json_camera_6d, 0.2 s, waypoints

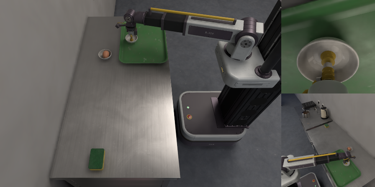R -63 -375 1439, 1 56 83, 0 -83 56, 0. Camera 990, -1 -56 -83
{"arm": {"position": [-0.063, -0.375, 1.439], "rotation": [-1.000, 0.003, 0.011, 0.003, -0.828, 0.561], "gripper": 0.000}}

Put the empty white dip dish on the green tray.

{"arm": {"position": [-0.063, -0.374, 1.440], "rotation": [-1.000, 0.004, 0.012, 0.003, -0.827, 0.562], "gripper": 0.040}}
